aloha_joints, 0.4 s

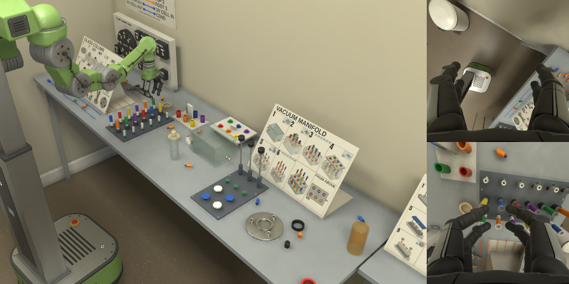R joints -13 21 39 41 135 127 -34, 596 -80 145, 1 -1 -100, -100 -3 -1, 28, tips 18 -22 146, 18 22 147, -18 22 147, -18 -22 147. L joints 85 10 77 29 112 157 -134, 116 687 285, 0 -1 -100, 95 32 0, 126, tips 18 74 147, 18 -74 147, -18 -74 147, -18 74 147. Torso joints 789. Base. Camera -620 -1592 1204, 60 55 -58, 67 -74 0
[1.489, 0.178, 1.344, 0.500, 1.959, 2.739, -2.343, 1.00, 0.018, 0.074, 0.147, 0.018, -0.074, 0.147, -0.018, -0.074, 0.147, -0.018, 0.074, 0.147, -0.222, 0.371, 0.686, 0.718, 2.349, 2.214, -0.592, 0.22, 0.018, -0.022, 0.146, 0.018, 0.022, 0.147, -0.018, 0.022, 0.147, -0.018, -0.022, 0.147, 0.789, 0.000, 0.000, 0.000]

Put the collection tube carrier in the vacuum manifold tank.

[1.489, 0.173, 1.351, 0.500, 1.957, 2.741, -2.345, 1.00, 0.018, 0.074, 0.147, 0.018, -0.074, 0.147, -0.018, -0.074, 0.147, -0.018, 0.074, 0.147, -0.218, 0.366, 0.692, 0.721, 2.351, 2.219, -0.598, 0.23, 0.018, -0.022, 0.146, 0.018, 0.022, 0.147, -0.018, 0.022, 0.147, -0.018, -0.022, 0.147, 0.789, 0.071, -0.009, -0.080]
